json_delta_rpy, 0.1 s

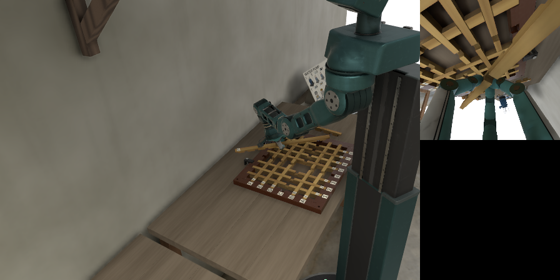R -32 -521 130, -51 -26 -82, -27 -86 44, 7, tips 0 -23 152, 5 3 151, -5 3 151. Base. Camera 772 709 1072, -28 -80 -52, -91 40 -12

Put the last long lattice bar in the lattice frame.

{"arm": {"position": {"x": -3.4, "y": 2.8, "z": -6.5}, "rotation": {"roll": 2.6, "pitch": 0.0, "yaw": 6.6}, "grip": 0.25}}
